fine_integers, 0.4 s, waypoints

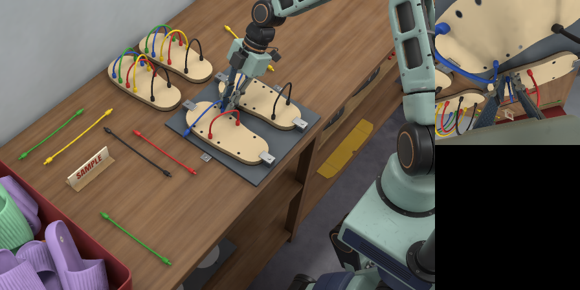R 553 -19 53, 9 45 -89, -98 21 0, 16. Base. Camera -46 761 1191, 38 -46 -80, -77 -63 0
55349,-1913,5251,-17267,21279,4246,1565,0,0,0

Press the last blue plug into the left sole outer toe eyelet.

55160,-2781,7201,-17205,21169,4248,1566,6,-9,-4
